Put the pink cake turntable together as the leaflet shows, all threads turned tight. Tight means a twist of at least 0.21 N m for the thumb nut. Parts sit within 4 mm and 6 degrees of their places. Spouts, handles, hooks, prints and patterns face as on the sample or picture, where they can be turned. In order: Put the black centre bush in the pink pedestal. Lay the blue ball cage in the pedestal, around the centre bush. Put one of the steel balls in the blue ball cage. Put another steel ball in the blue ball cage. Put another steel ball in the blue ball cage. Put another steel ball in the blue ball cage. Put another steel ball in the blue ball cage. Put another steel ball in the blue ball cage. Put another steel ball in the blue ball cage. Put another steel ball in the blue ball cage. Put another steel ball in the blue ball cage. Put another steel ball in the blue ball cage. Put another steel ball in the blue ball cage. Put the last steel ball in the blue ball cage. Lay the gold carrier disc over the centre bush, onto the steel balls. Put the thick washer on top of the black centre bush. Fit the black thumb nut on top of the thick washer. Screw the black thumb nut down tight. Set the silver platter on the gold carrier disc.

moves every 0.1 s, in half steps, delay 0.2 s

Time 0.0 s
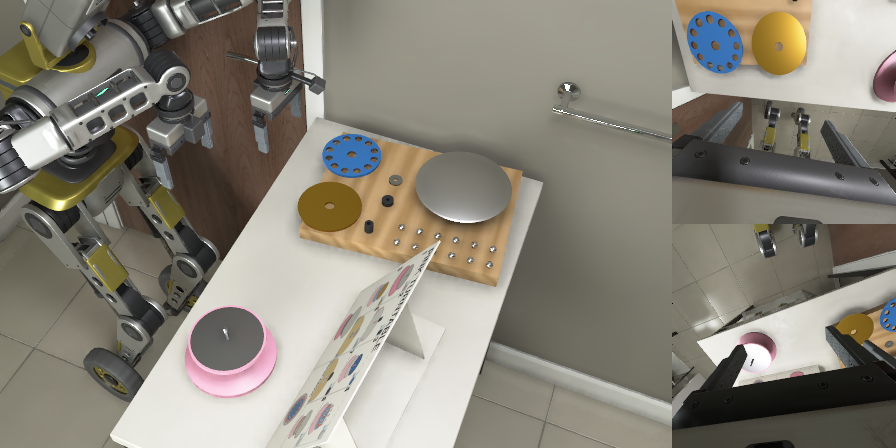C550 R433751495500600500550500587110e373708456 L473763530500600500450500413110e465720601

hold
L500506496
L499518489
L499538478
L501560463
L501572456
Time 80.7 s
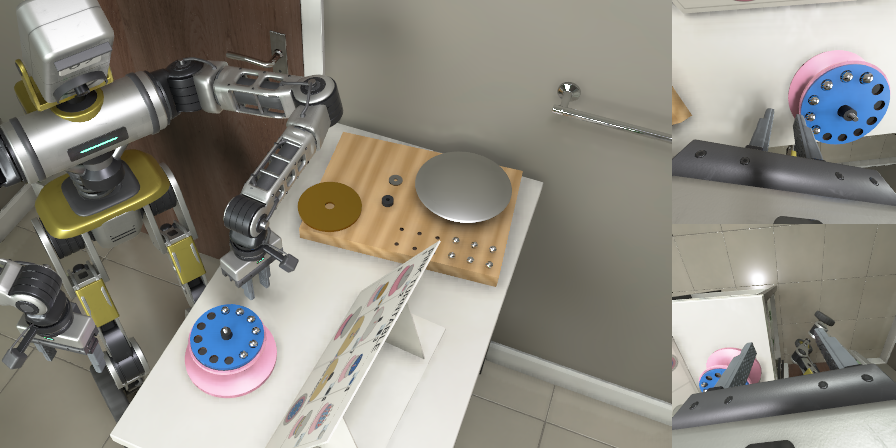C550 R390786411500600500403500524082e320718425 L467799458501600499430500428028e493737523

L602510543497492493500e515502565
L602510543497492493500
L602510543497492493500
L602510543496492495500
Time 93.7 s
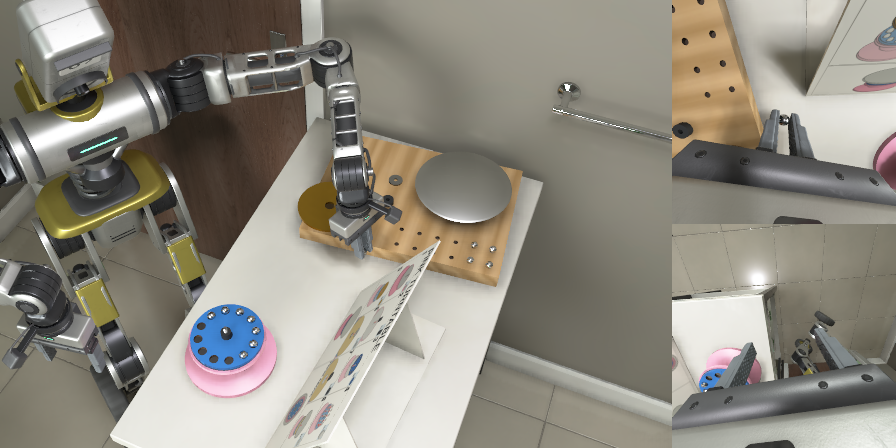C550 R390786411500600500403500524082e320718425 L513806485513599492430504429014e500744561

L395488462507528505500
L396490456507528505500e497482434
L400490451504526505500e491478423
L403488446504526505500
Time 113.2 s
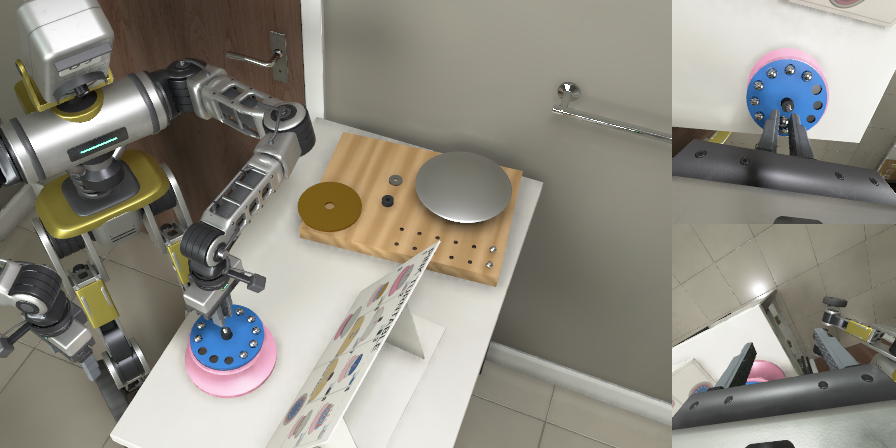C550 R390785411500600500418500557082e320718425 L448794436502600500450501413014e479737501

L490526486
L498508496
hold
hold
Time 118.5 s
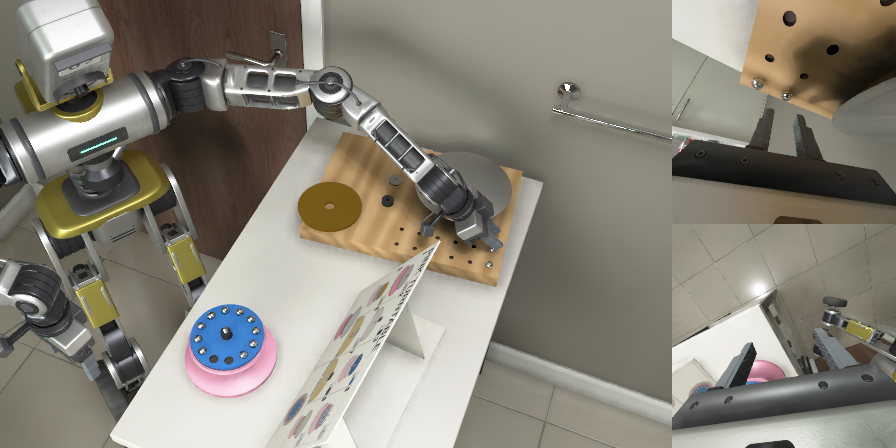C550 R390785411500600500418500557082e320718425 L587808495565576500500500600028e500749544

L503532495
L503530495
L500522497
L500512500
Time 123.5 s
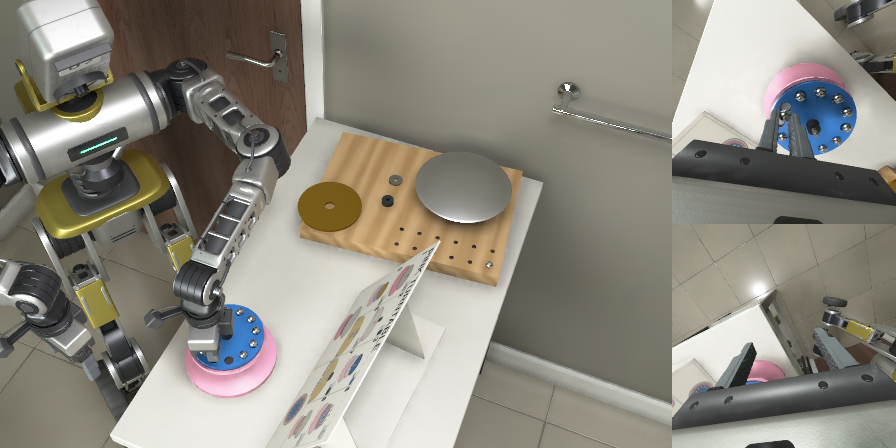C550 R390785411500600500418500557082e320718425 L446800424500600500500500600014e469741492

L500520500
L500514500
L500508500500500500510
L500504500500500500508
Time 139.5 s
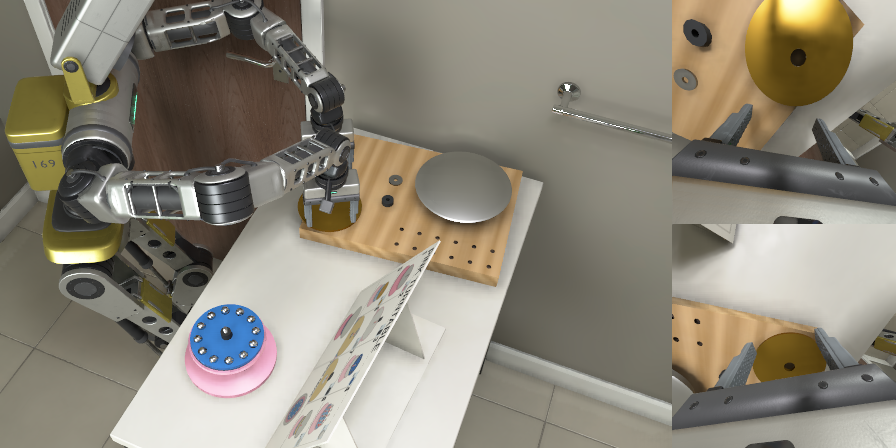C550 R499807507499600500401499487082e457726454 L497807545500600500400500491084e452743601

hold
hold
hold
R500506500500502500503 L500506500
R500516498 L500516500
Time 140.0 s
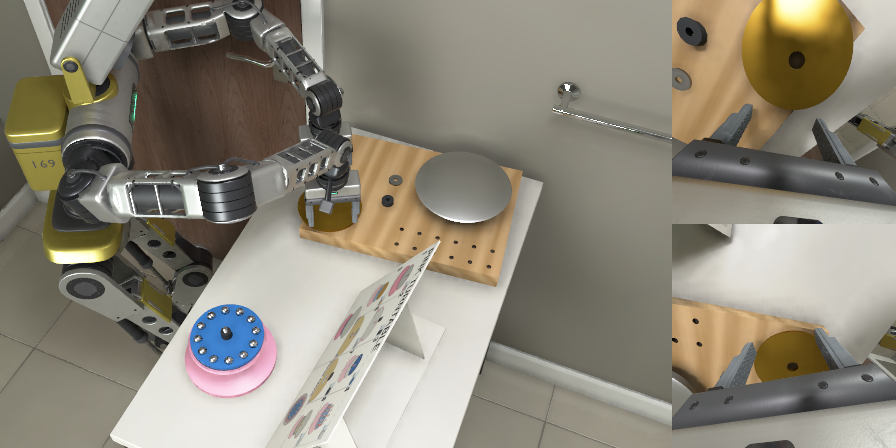C550 R500808508500600500401500489082e458727455 L496808544501600500401500489084e452744601

R500526498 L500526500
R500532500 L500532500
R500530502 L500528500502500500500
R499522504 L498522498
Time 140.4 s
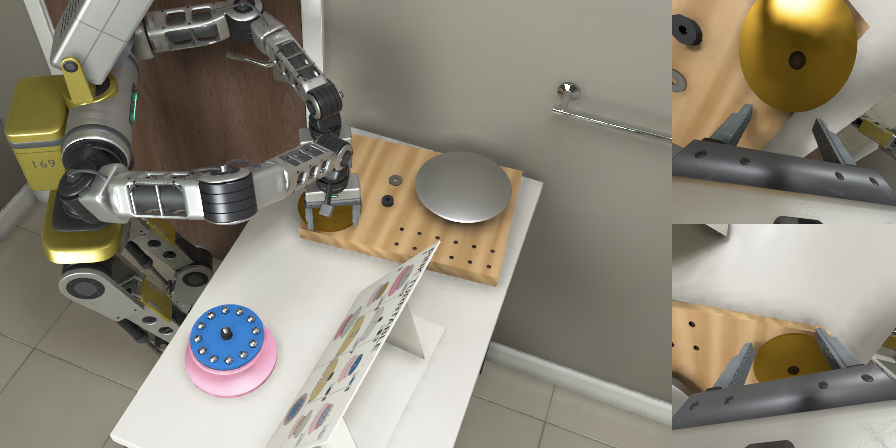C550 R500812508500600500401500489085e459729456 L496812544500600499401500490084e453746601

R499514508 L499514492
R500506512 L502506488
R500502512 L502502486
R498500512 L502500488
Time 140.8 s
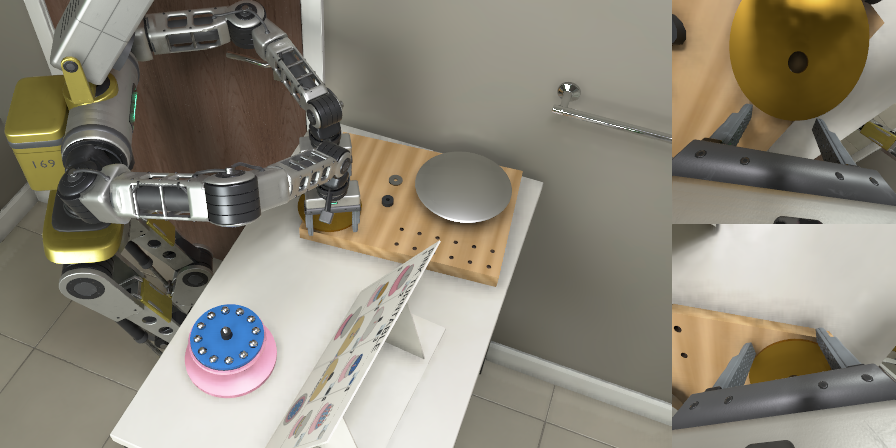C550 R500817509500600500401500490085e460731457 L496816543500600500401500490084e453748600

R499500508 L501500492
R499498506 L501500494
R501498506502500500497 L499500494
R501498506502500500509
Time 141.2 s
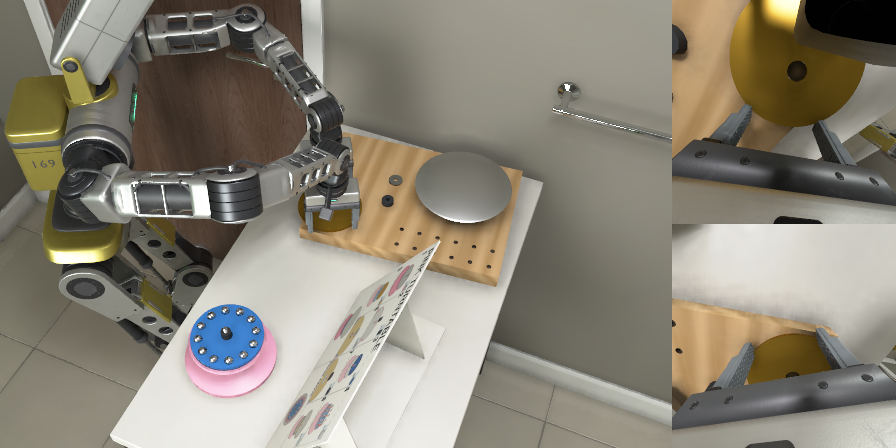C550 R499817511500600499401500489086e461731459 L496817541500600501401500489085e453749597

R499498506502500500490
hold
R499498510504500501505
R499498510
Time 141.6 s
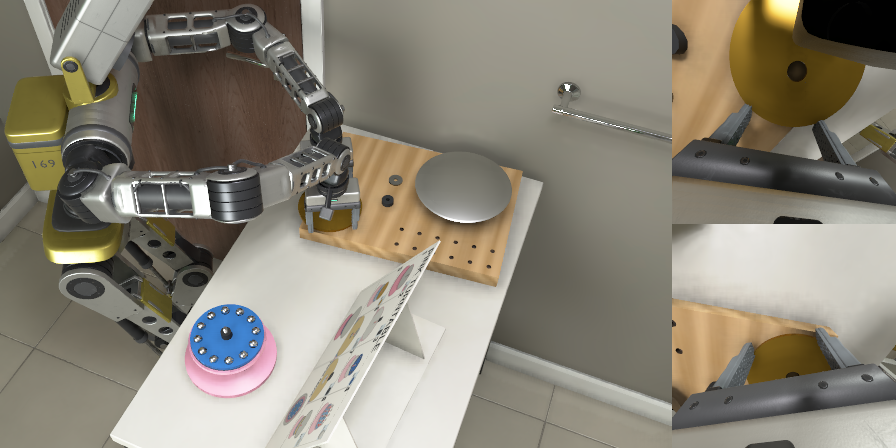C550 R500817510500600498401499489078e461731459 L496817542500600501401500489085e453749597

hold
hold
R499488506502500500497 L499490494498500500497
R499474506 L499476494498500500496
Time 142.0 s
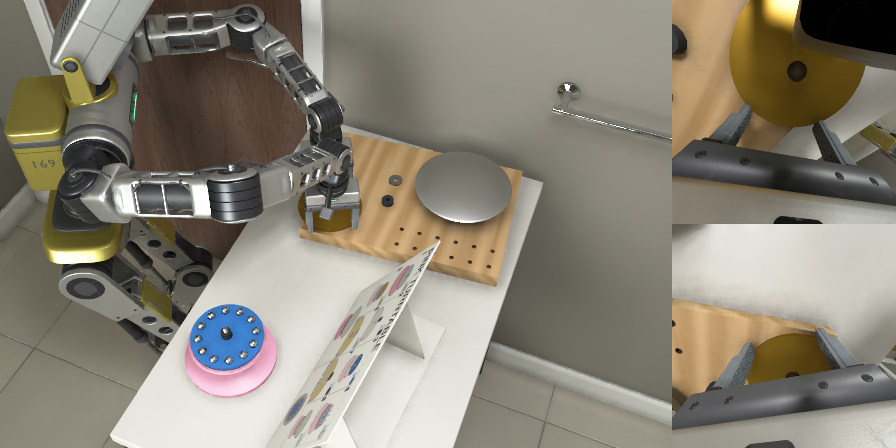C550 R499817511500600499401499489085e461731459 L496817541500600501401500489085e453749597

R499452506 L499450492
R499432506 L499430492e495460503
R499416508 L499416492e494452503
R499410508 L499410494e494454499
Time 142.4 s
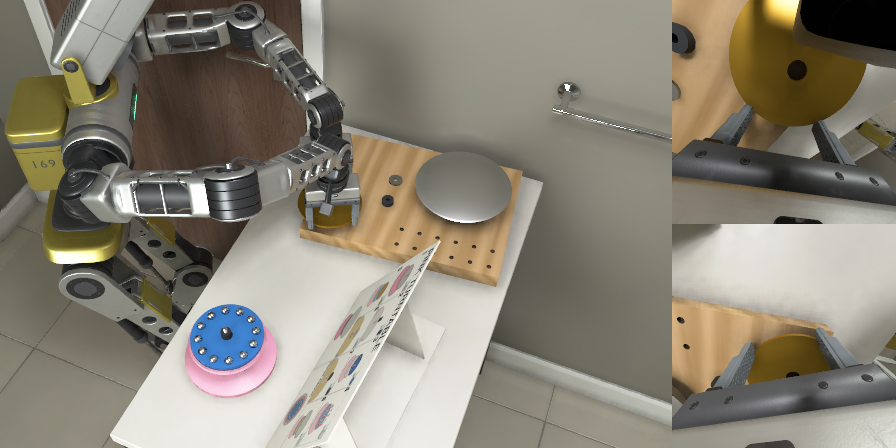C550 R500812511499600499401499489084e460729458 L496812541500600502401500489083e453746597

R499412508 L499412492e492460499
R499422506 L499422492e495466493
R499444508 L499444492e495474495
R499464508 L499464492
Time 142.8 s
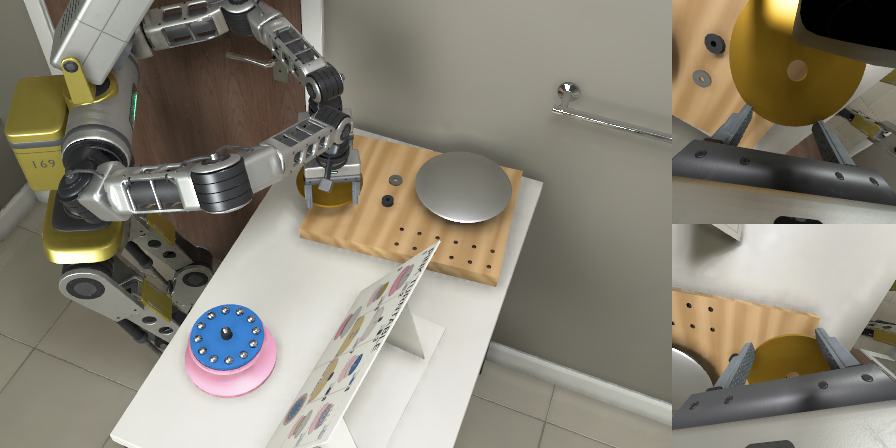C550 R500794511500600499401499489084e456721457 L496794541500600502401500489083e452737597

R499482508 L499482492
R499492508
hold
hold
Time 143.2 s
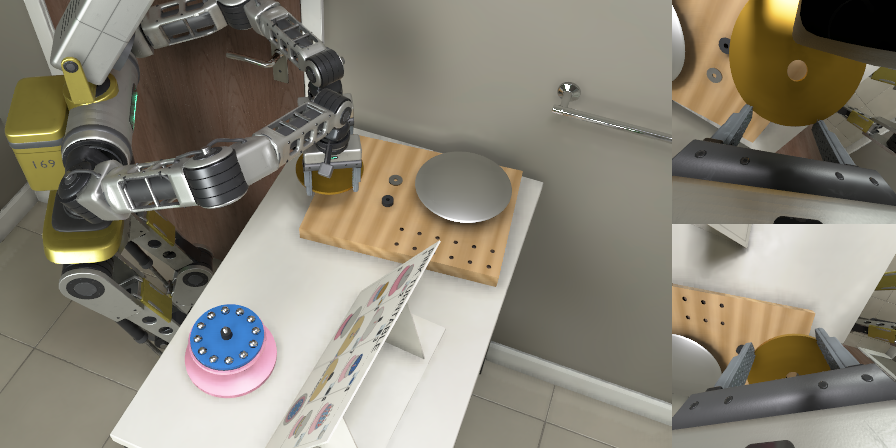C550 R500786511500600499401499489084e455718457 L497786541500600502401500489083e451733597

B500500498
B499500491
B497500482
R497496506 B496500472
L497496490 B495500462
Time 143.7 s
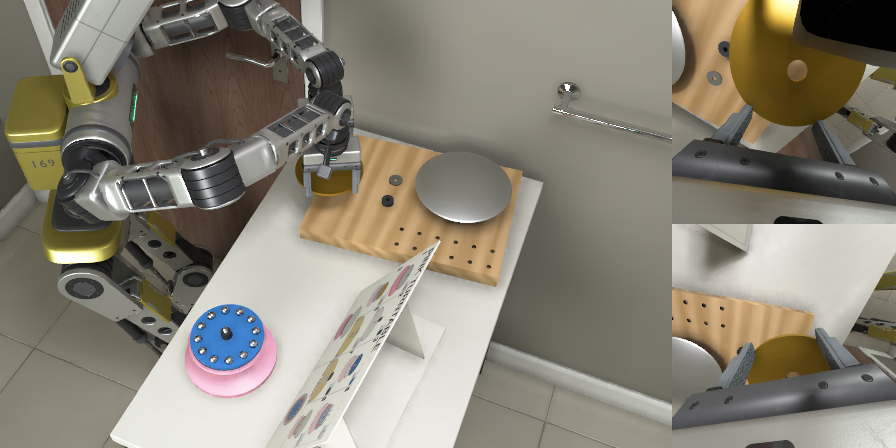C550 R499786508499600499400499491084e454718456 L497786539500600502400500491083e452733596

B494500454
R498498504 B493500447
L496496490496502500500 B491501440
B490501434
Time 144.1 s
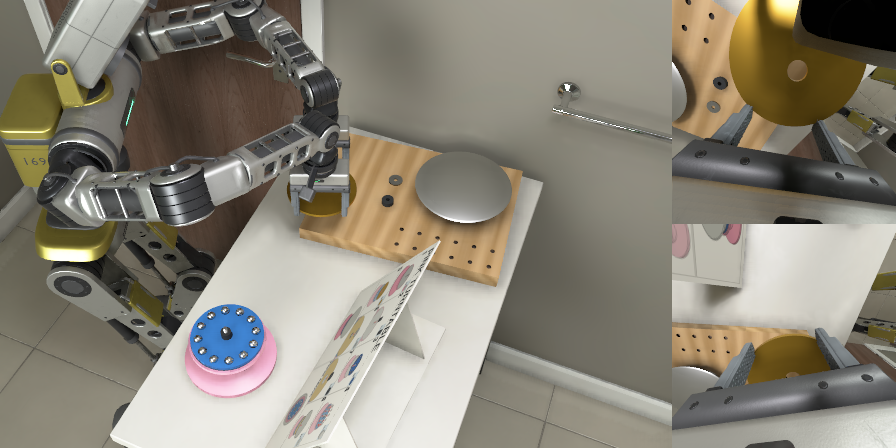C550 R493786493499600499400499504084e443718447 L494786524500600502400500503083e456733586

B490501429
B490501425
B490501422
B490501421
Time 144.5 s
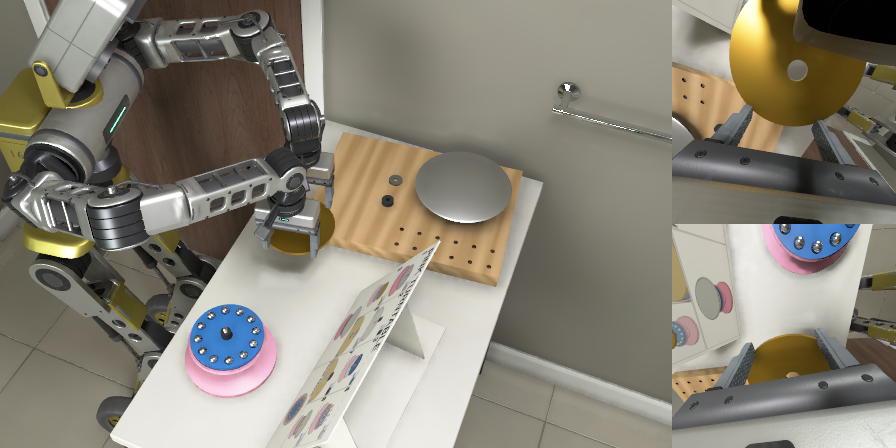C550 R478786469499600499403499524084e420718435 L485785499501600501403500524083e461733569

B489500421
L495498493 B489500422
B489501424
B490501427
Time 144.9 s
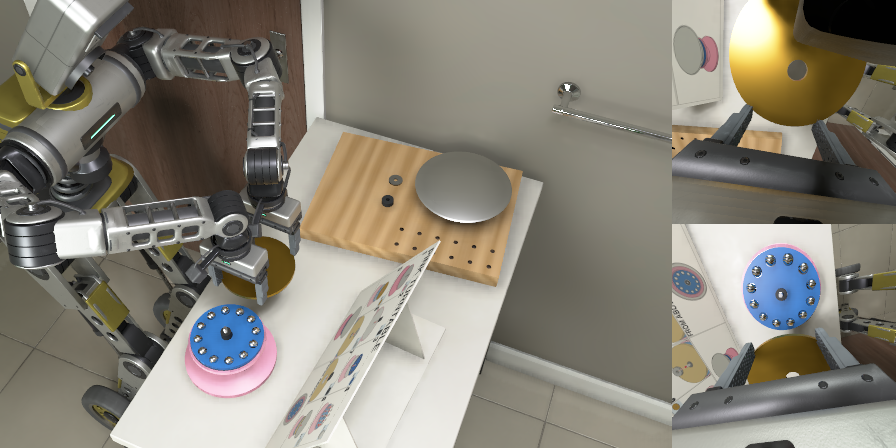C550 R451786442499600499413499550084e383718425 L467786469501600501413500549083e462733541

B491501431
B492501437
B492500444
B493500451
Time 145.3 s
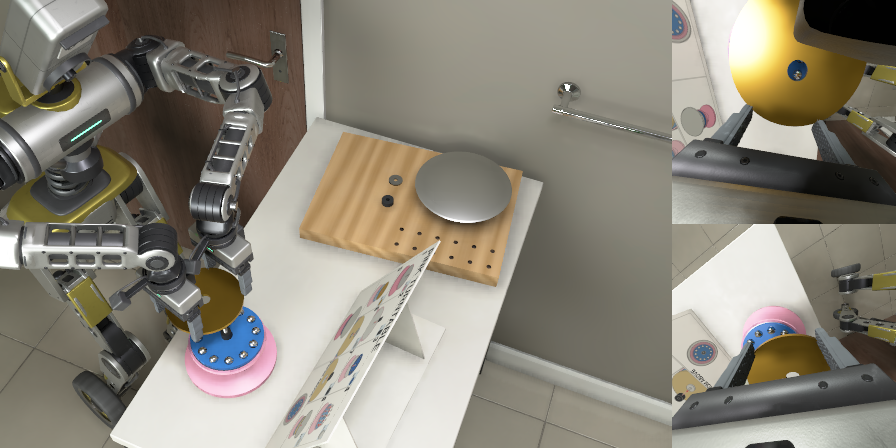C550 R429786429499600500424499565084e362718425 L449786453501600501424500565083e459733526

B494500459
L494498497 B496500467
R507498507 B497500477
L494498497 B498500487
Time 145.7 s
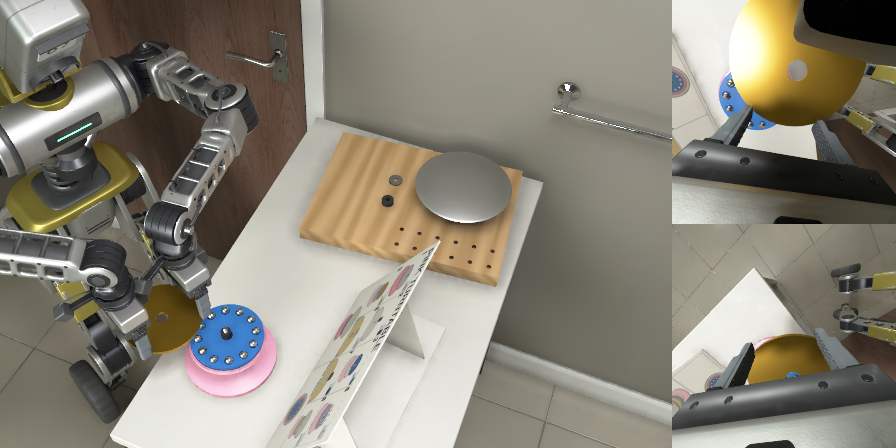C550 R411786422499600500434499575084e342718428 L434786443501600501434500575083e454733512

R507496507 L496496499497500503500
R508496507
hold
L493498496
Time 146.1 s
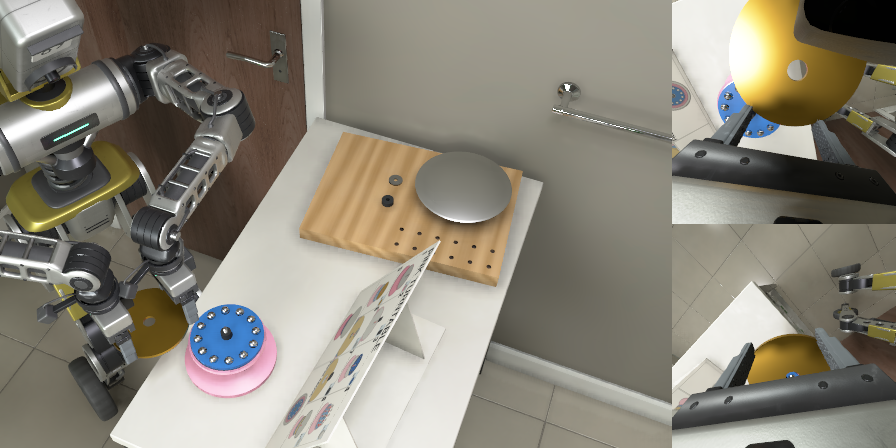C550 R407785421499600500437499577084e336718429 L431785441501600501436500577083e452733509

hold
hold
R521500510501500496500 L501500496497502503500
R539504516 L514502496
R564506521 L536506502
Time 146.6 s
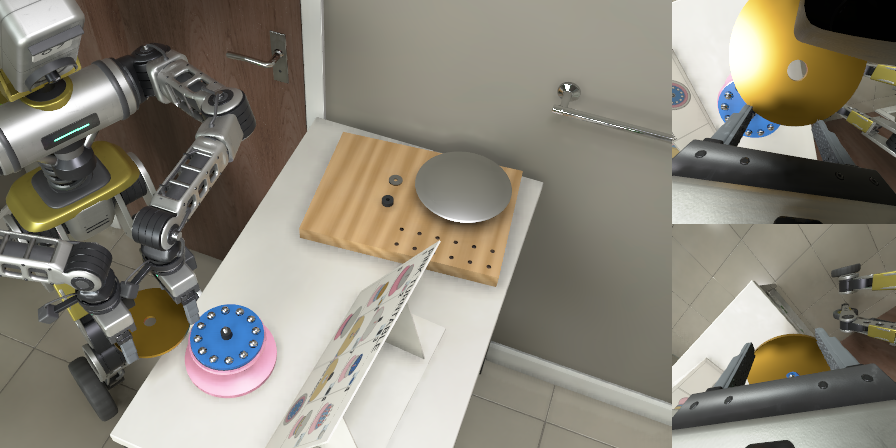C550 R408786421499600499437500578084e338718430 L432786441501600501437500577083e453733509

R582510524 L556510506498502506500
R595512528 L567514508
R600514526 L570516508
R597518526 L567520508
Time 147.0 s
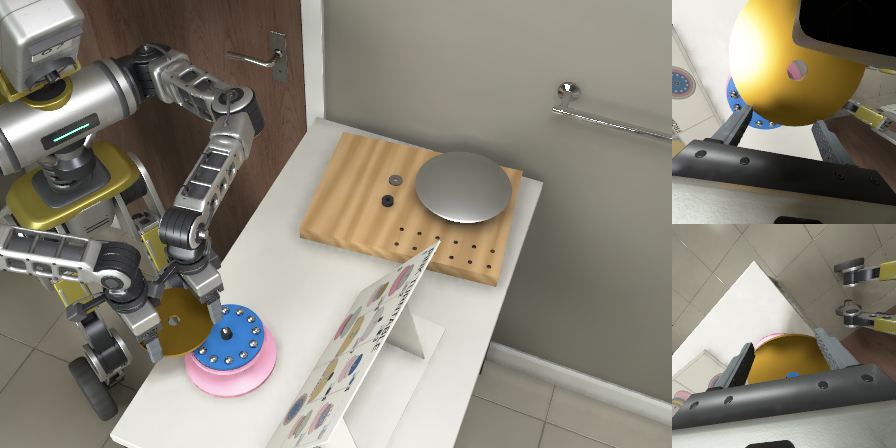C550 R419788423498600499437499578084e347720432 L443788443501600501437500577083e457735512

R587522525 L559524506e517512514
R564522521 L536524502
R539518516 L511518496
R522510514 L494510495
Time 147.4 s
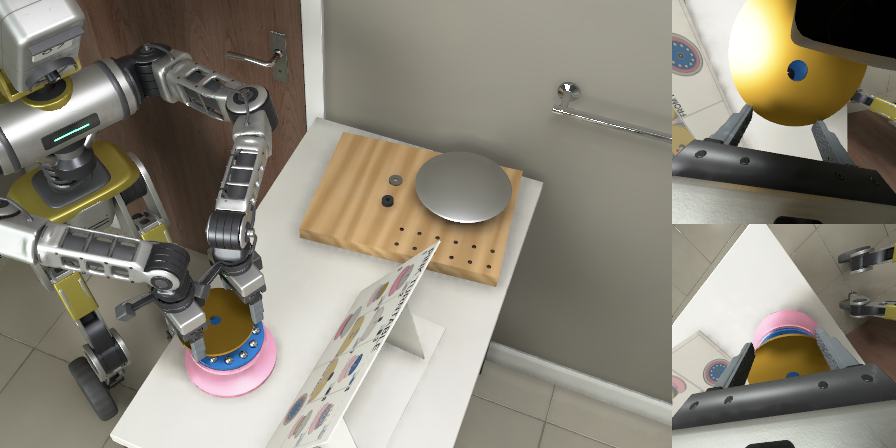C550 R436793426498600499437499578084e365728439 L460793446501600501437500577083e462738517

hold
R514498512
hold
hold
R511506509 L485504492
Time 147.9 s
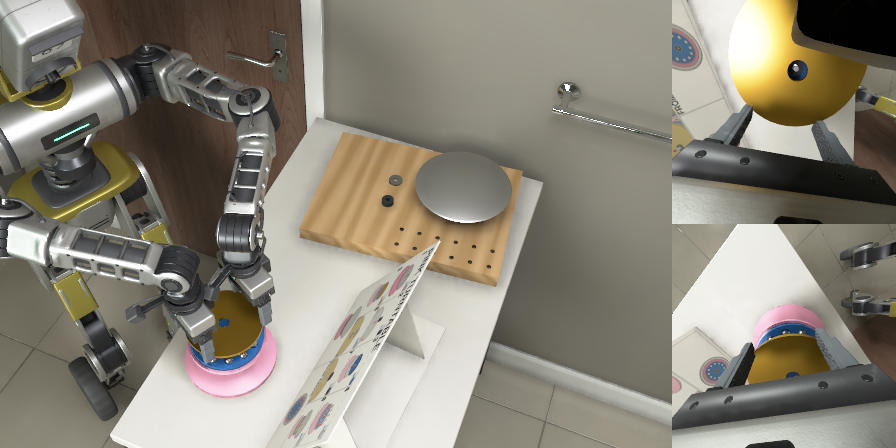C550 R438795427498600499437499578084e369731441 L462796446502600501437500577083e463739518

R511514509501500493500 L487512494499502504500
R512524508 L488520495
R510528506 L487524494
R510524506 L487522494
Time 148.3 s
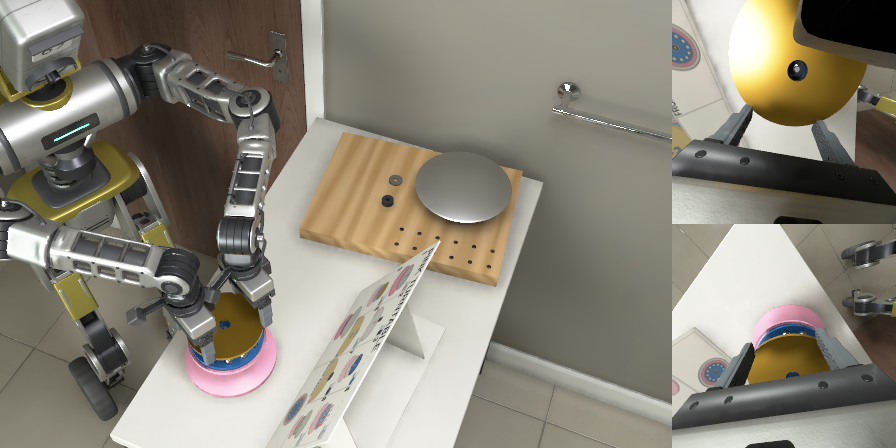C550 R438797427499600499437500578084e369732441 L462798446502600501437501577083e463740518

R509516508 L486516495
R509512508 L486512495
R509510508 L486510495
L486512495500504506500
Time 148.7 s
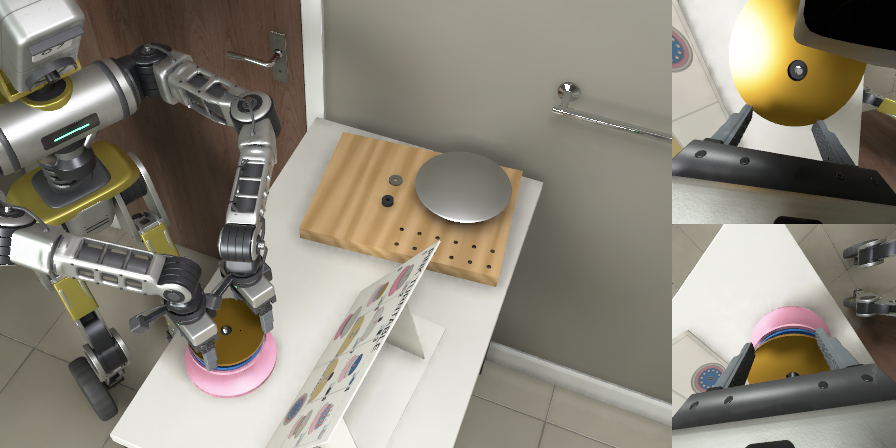C550 R438802427499600499437500578084e369734440 L462802446502600501436501577083e464743518

hold
hold
hold
R513508506 L488508492
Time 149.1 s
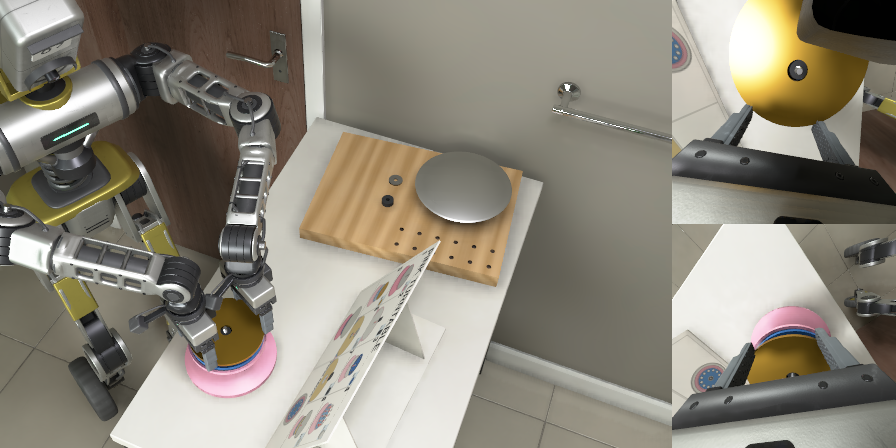C550 R438802427500600499437501577084e369734440 L463802446501600501437500577083e464743518

L490508494
R515508508
R513508509 L490508496
R512508511 L489508498
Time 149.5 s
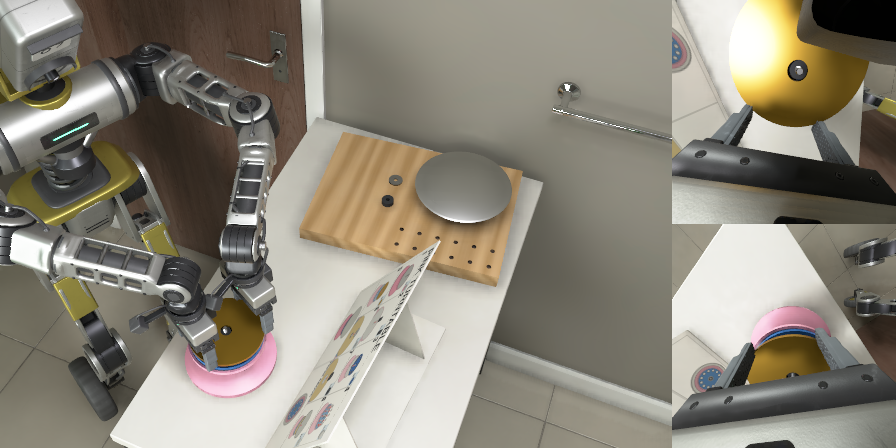C550 R438802427499600499437500578084e369735440 L463803446501600501437500577083e463744517

L487506499
R511508512 L486506498
R508508512 L483506498
R506508511
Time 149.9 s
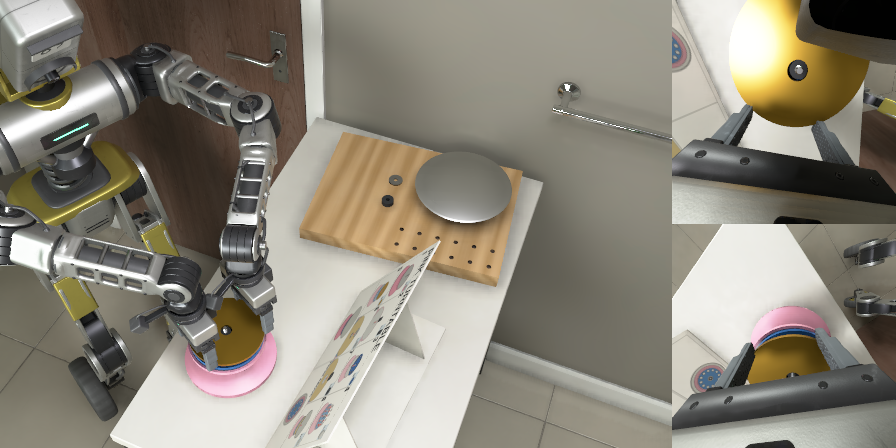C550 R438802427499600499437500577084e369735440 L463803446501600501436500577082e464743518

R506508508 L483506496
R507506504 L484504491
hold
R510498504 L487498491
